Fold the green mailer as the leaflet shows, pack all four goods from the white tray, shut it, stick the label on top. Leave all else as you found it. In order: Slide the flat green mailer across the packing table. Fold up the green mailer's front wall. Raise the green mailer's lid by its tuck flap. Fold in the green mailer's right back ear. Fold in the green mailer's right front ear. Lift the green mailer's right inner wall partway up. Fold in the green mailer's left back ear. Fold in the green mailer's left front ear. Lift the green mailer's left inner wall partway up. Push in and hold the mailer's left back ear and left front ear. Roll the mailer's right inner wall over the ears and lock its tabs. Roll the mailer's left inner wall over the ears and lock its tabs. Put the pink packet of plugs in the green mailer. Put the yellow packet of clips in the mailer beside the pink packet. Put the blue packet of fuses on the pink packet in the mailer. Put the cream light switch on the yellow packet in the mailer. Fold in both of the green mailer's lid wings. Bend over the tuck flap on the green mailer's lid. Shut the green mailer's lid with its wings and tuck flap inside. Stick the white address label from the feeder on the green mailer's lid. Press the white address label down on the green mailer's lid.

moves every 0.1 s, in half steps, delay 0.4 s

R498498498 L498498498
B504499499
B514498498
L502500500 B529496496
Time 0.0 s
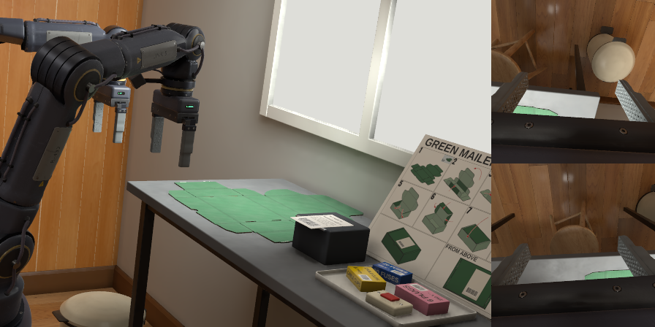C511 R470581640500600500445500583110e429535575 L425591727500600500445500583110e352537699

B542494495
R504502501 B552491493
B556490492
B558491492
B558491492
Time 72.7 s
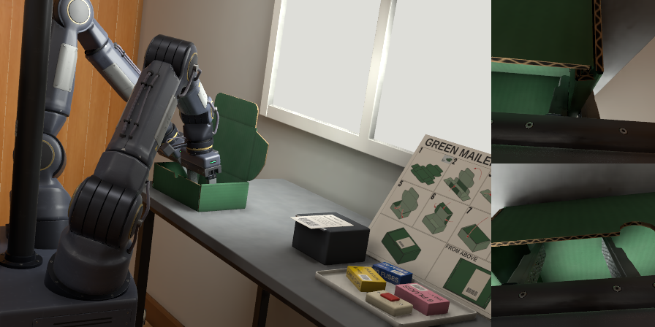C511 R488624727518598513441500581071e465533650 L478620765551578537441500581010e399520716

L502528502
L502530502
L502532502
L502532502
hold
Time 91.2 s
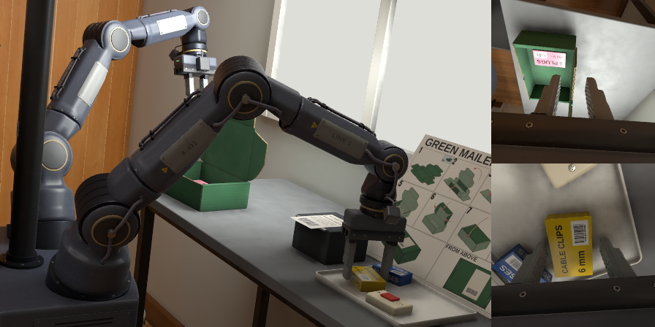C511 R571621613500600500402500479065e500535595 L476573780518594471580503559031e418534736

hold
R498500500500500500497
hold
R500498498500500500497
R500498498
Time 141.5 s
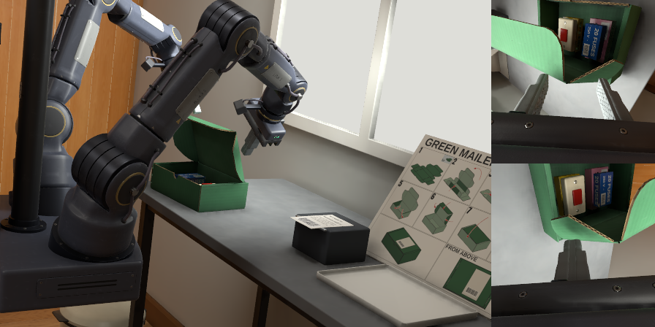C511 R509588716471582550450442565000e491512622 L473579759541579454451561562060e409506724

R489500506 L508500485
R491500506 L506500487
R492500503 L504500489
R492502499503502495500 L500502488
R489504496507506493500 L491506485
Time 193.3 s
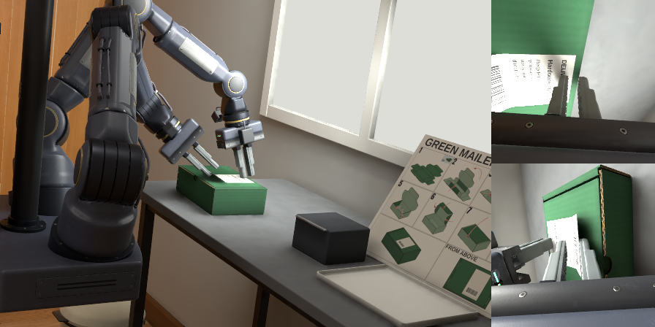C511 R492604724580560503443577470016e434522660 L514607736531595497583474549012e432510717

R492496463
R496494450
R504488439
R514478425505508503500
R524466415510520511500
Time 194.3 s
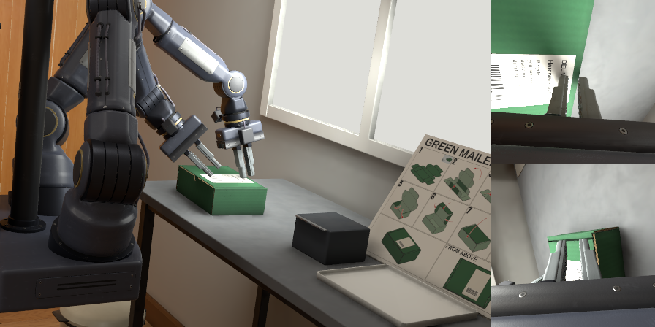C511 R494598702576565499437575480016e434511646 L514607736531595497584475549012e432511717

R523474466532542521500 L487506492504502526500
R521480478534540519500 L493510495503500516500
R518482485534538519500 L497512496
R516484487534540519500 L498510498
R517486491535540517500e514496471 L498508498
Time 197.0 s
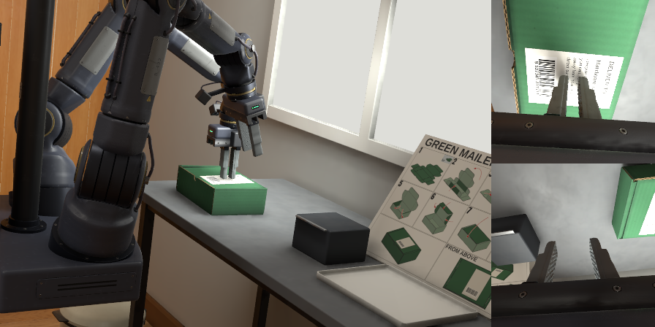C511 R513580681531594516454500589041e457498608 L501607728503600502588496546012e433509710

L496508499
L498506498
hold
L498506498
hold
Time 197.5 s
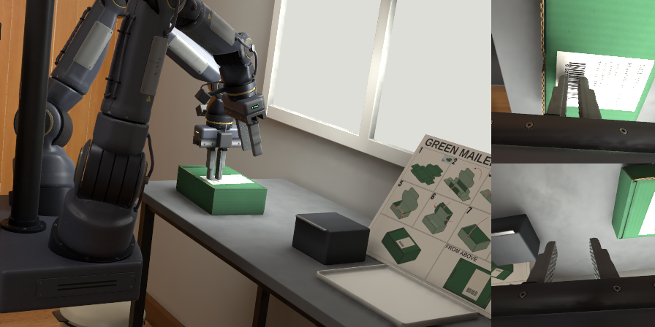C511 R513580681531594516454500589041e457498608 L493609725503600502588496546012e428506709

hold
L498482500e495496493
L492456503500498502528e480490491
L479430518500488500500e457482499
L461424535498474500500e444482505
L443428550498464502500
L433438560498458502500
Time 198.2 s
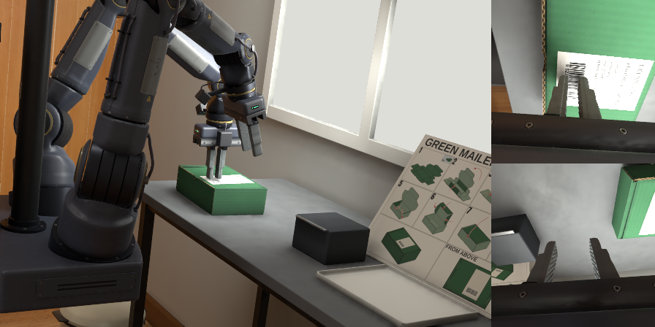C511 R513580681531594516454500589041e457498608 L493606725503600502588496547012e427506709

L431444562498456502500
L436450557498460502500
L450460543498470502500
L463470532498476502500
L481484517500486502500
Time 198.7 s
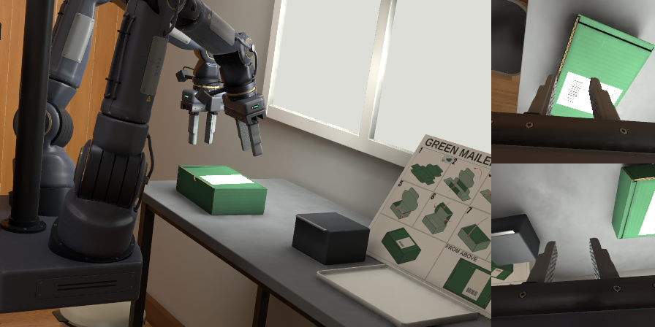C511 R512580681531594516454500589041e457498608 L478586739501600501568498574040e408501711

hold
L500498498
hold
hold
hold
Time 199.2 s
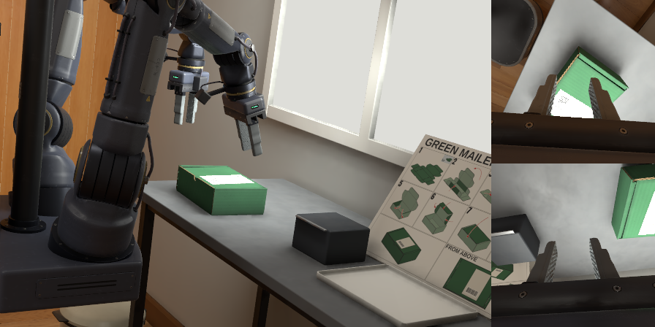C511 R512580681531594516454500589041e457498608 L470580746500600500553500585040e402501712

hold
hold
hold
hold
hold
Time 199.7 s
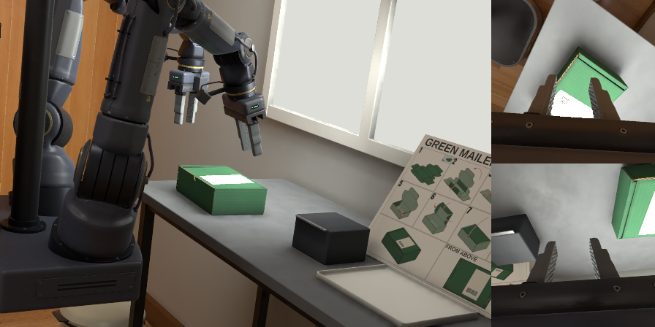C511 R512580681531594516454500589041e457498608 L470580746500600500554500584040e402501712

hold
hold
hold
hold
hold
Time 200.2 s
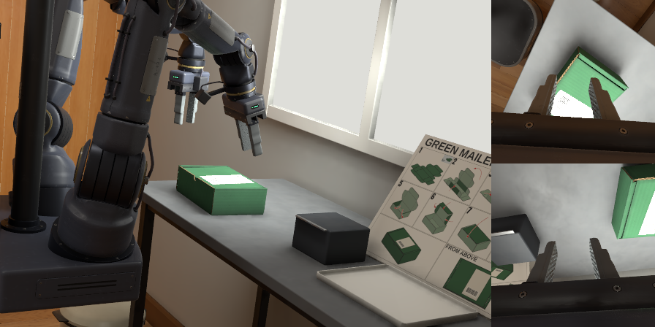C511 R512580681531594516454500589041e457498608 L470580746500600500554500584040e402501712

done
